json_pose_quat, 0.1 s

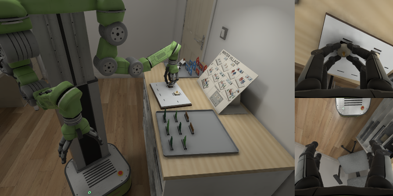R 367 -125 964, 0 0 -100, 0 100 0, 126, tips 18 -74 147, 18 74 147, -18 74 147, -18 -74 147. L 116 609 913, 1 2 -100, 100 -5 1, 14, tips 19 15 146, 18 -15 146, -18 -14 147, -18 15 146. Base. Camera 874 -197 1524, -65 51 -57, 60 80 3
{"right": {"position": [0.367, -0.125, 0.964], "rotation": [0.001, 0.000, -1.000, 0.001], "gripper": 0.126, "thumb": [0.018, -0.074, 0.147], "index": [0.018, 0.074, 0.147], "middle": [-0.018, 0.074, 0.147], "ring": [-0.018, -0.074, 0.147]}, "left": {"position": [0.116, 0.609, 0.913], "rotation": [0.004, -0.723, -0.691, -0.011], "gripper": 0.014, "thumb": [0.019, 0.015, 0.146], "index": [0.018, -0.015, 0.146], "middle": [-0.018, -0.014, 0.147], "ring": [-0.018, 0.015, 0.146]}, "base": [0.000, 0.000, 0.000]}

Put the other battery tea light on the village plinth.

{"left": {"position": [0.116, 0.610, 0.911], "rotation": [-0.001, -0.723, -0.691, -0.001], "gripper": 0.000, "thumb": [0.019, 0.011, 0.145], "index": [0.019, -0.010, 0.145], "middle": [-0.017, -0.010, 0.145], "ring": [-0.017, 0.010, 0.145]}}
